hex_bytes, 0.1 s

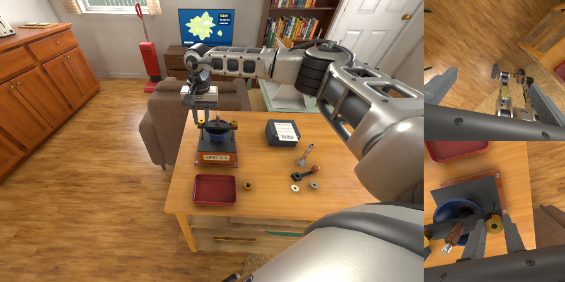R -37 363 456, 0 100 0, -100 0 5, 26. L -426 121 127, 0 100 0, 89 0 45, 110. Base. Head -27 46. Camera 548, 0 72 70, 100 0 0

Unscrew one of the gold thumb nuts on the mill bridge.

8008008008007FF526DEB800800800800800800000800800800800800
